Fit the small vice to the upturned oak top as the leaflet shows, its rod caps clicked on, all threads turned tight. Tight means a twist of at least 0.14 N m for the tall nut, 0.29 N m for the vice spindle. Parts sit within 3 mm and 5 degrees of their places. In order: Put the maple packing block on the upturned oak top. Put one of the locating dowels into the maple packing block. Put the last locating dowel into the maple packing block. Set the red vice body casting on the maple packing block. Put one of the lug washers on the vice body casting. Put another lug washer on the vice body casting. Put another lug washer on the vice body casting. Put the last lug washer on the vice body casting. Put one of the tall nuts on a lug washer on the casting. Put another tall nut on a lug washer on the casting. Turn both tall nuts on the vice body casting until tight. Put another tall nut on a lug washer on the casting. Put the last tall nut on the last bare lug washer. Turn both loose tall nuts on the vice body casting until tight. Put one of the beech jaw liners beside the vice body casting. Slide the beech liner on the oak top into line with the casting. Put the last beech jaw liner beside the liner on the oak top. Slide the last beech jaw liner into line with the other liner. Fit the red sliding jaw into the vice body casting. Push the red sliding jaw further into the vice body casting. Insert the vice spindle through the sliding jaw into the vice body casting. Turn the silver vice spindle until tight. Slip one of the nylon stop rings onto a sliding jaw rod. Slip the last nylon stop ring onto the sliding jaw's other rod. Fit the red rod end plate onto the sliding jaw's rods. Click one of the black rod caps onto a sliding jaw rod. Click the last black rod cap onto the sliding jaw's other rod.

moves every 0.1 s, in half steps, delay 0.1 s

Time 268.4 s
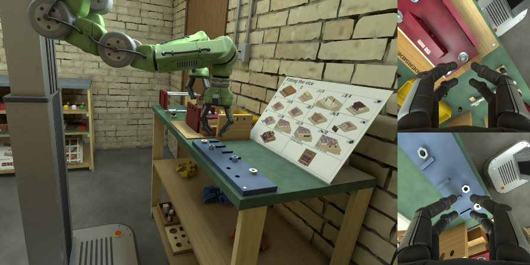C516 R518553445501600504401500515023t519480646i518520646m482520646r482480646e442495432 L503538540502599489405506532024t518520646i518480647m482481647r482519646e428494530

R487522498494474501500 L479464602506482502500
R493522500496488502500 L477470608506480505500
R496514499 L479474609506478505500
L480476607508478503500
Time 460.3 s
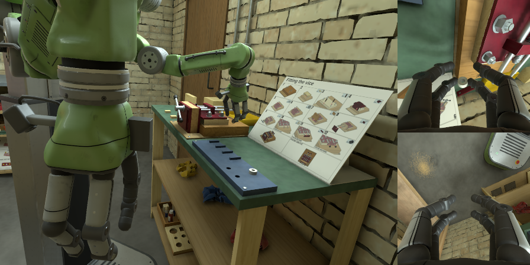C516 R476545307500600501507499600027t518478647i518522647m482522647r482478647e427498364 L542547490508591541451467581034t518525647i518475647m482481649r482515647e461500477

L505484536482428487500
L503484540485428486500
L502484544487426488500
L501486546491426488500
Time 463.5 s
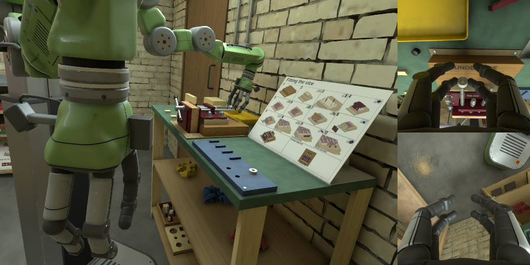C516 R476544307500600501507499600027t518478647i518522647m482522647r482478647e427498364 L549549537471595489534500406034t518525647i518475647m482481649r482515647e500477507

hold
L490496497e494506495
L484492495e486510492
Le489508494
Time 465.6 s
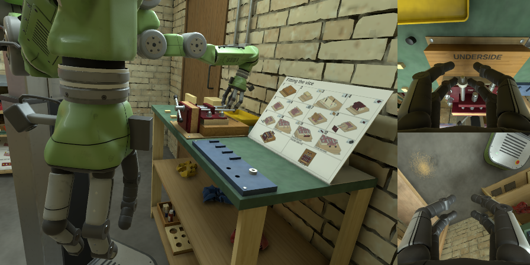C516 R476544307500600501507499600027t518478647i518522647m482522647r482478647e427498364 L541548534471595490533500406034t518525647i518475647m482481649r482515647e491484503

L494500498
hold
hold
Lm500502500
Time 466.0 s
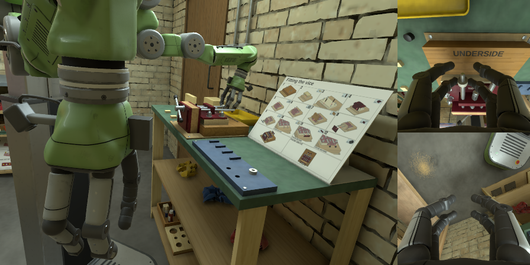C516 R476544307500600501507499600027t518478647i518522647m482522647r482478647e427498364 L539548533471595490533500406034t518525647i518475647m482481649r482515647e490484503

Lm500501500r500499500
Lt500501500i500499500m500499500r500501500
Lt500502500i500498500m500499500r500502500
Lt500503500i500497500m500498500r500502500
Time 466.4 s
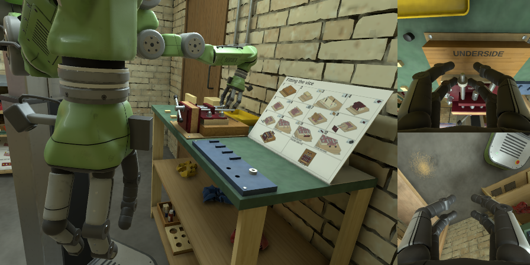C516 R476544307500600501507499600027t518478647i518522647m482522647r482478647e427498364 L539548533470595489533500406035t518525647i518475647m482481649r482515647e490484503

L497496500t500503500i500497500m500497500r500503500
L498480499m500496499r500505500
L498462496t500499500i500501500m500493498r500508499
L498454486498502496500t500497500i500502500m500495498e495478494
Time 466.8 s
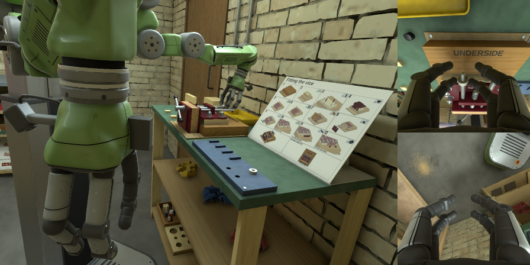C516 R476544307500600501507499600027t518478647i518522647m482522647r482478647e427498364 L539547533470595490534500406041t518528647i518472647m482478649r482519647e490483503

L500456470493506492500i500503500m500497498e488488489
L503468442487512488500m500500499e480498477
L507484418480516483500e473510470
L508496399478520479500i500501500e465518464
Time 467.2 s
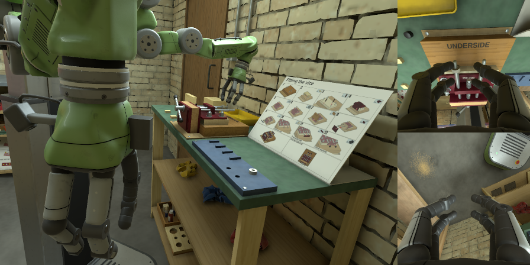C516 R476544307500600500507500600027t518478647i518522647m482522647r482478647e427498364 L540538524477596485527492404036t518525647i518474647m482474647r482525646e485481498

Re501500498 L508502392477520478500e462524464
L508506392476520475500
L508510392476520475500
L510510390478522473500
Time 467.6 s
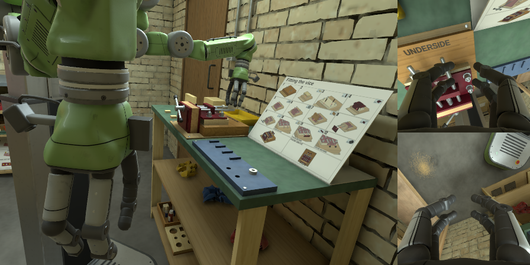C516 R476544307500600501507500600027t518478647i518522647m482522647r482478647e427498364 L542538504489596475512476404035t518525647i518475647m482474647r482525646e478486492

L510510390478520473500
L508510392480520473500
L508510392482520471500
L508510389482518471500
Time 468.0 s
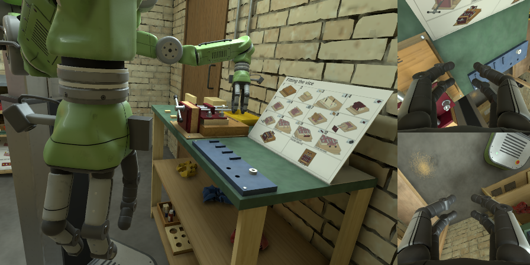C516 R475544307500600501507499600027t518478647i518522647m482522647r482478647e427498364 L545540481501592462492462408035t518525647i518475647m482474647r482525646e470492485

L508512389483518472500
L507510390484518471500
L506510392485518469500
L504512391487518468500
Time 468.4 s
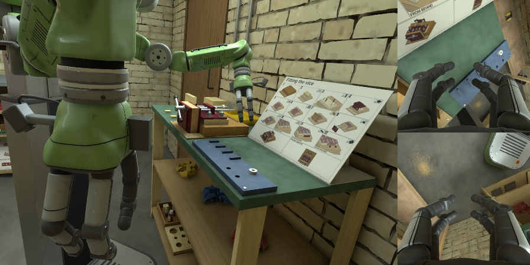C516 R475544307500600501507499600027t518478647i518522647m482522647r482478647e427498364 L547542455515585450469456416035t518525647i518475647m482474647r482525646e460500480

L501512391486516465500
L497512390485518456500
L491514391484520451500
L486516392483522442500
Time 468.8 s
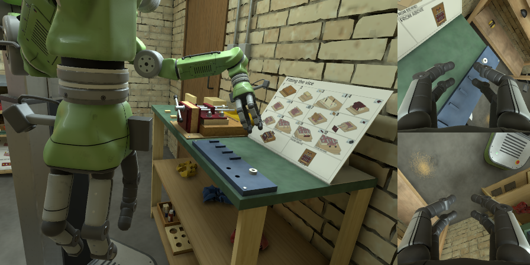C516 R476544307500600501507499600027t518478647i518522647m482522647r482478647e427498364 L548544434527576441450459424035t518525647i518475647m482474647r482525646e454505479

L482518397482522434500
L479522404484518431500
L502498501498500499500
hold
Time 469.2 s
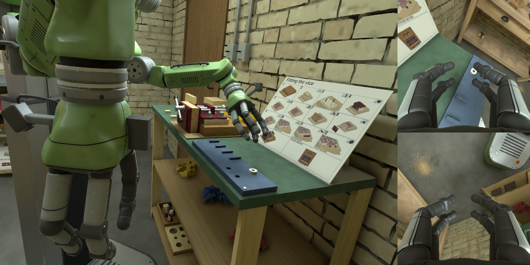C516 R475544306500600501507499600027t518478647i518522647m482522647r482478647e427497364 L546546419538563433433469433035t518525647i518475647m482474647r482525646e447510479

R502500501
hold
hold
hold
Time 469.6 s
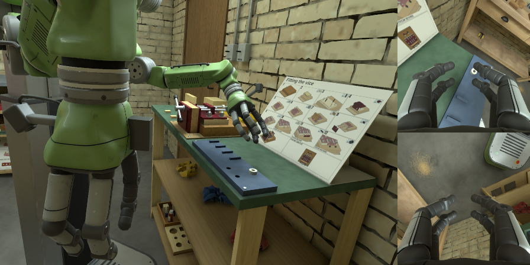C516 R476544306500600501507499600027t518478647i518522647m482522647r482478647e427498364 L546546419538563432433468433035t518525647i518475647m482474647r482525646e447510479

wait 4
L500498500
L506498489498502496500
L512498477497504488500
L505504459495506474500
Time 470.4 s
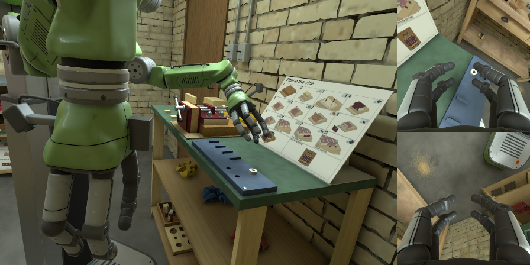C516 R476544307500600501507499600027t518478647i518522647m482522647r482478647e427498364 L547546418538562432433469433035t518525647i518475647m482474647r482525646e448511479

L493510445490508460500
L480518440489510452500
L475524444489508452500
L476528455491506458500
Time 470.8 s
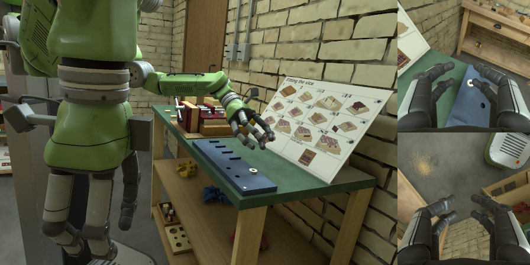C516 R476544306500600501507499600027t518478647i518522647m482522647r482478647e427498364 L547548407548547426423483439035t518525647i518475647m482474647r482525646e444515480

L481530468494504468500
L489528484496502482500
L495522494497500490500
L498512499
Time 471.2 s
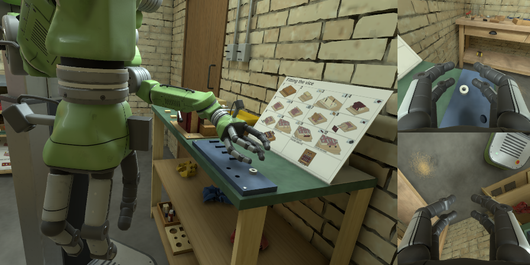C516 R476544306500600501507499600027t518478647i518522647m482522647r482478647e427498364 L543554400555532423419499442035t518525647i518475647m482474647r482525646e441520482

hold
hold
hold
hold
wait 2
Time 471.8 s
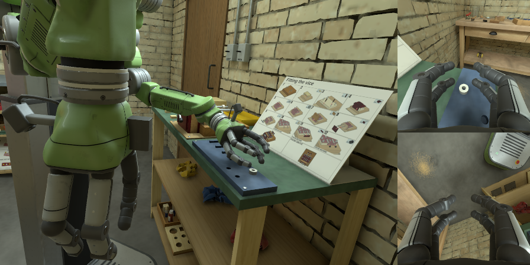C516 R476544306500600501507499600027t518478647i518522647m482522647r482478647e427498364 L543555399556531423419500442035t518525647i518475647m482474647r482525646e441521482

hold
L498514503e504492498
L495528504
L496528502
L496524502
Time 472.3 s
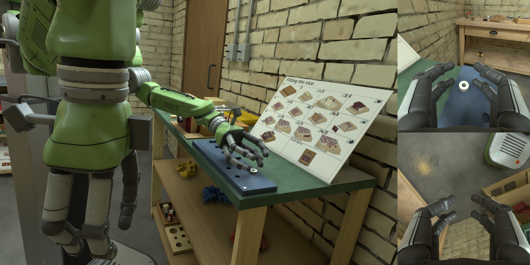C516 R476544307500600501507499600027t518478647i518522647m482522647r482478647e427497364 L543559399556531423419500442035t518525647i518475647m482474647r482525646e442520482

L499512502
hold
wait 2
Lm500507501r500493501
Lm500514496r500486496
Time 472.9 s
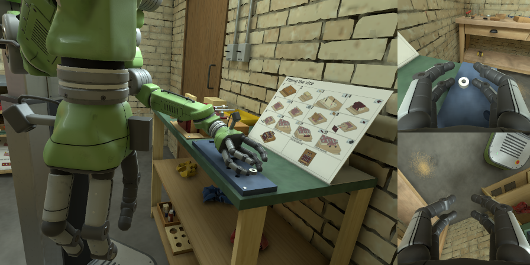C516 R476544306500600501507499600027t518478647i518522647m482522647r482478647e427497364 L543561399556531423419500442035t518525647i518475647m482474647r482525646e442521482

Lm500514496r500486496
Lm500514495r500486495
Lm500513495r500487495
hold
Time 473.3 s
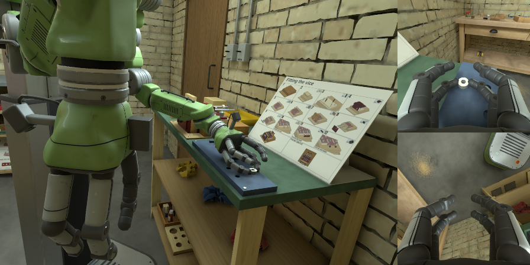C516 R476544306500600501507499600027t518478647i518522647m482522647r482478647e427497364 L543561399556531423419500442035t518525647i518475647m482484645r482516645e442521482

Lr500487495
Lm500513495
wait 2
L500482503
L501466508500500503500
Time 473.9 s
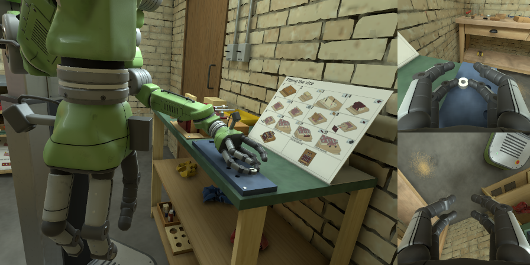C516 R476544306500600501507499600027t518478647i518522647m482522647r482478647e427497364 L543561399556531423419500442035t518525647i518475647m482484645r482515644e442521482

L508458526502500514500
L515462546504498528500
L526468572506492542500
L535478591509488554500
